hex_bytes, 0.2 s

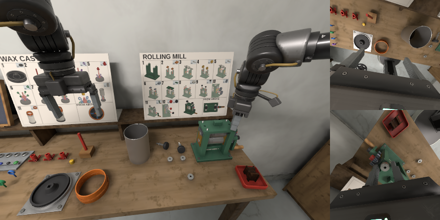R 282 311 398, 0 100 0, -48 0 -88, 34. L -268 205 322, 0 100 0, 100 0 10, 110. Base. Camera 498, 0 52 85, 100 0 0

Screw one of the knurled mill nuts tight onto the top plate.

8008008008027F92FFB07800800800800800800000800800800
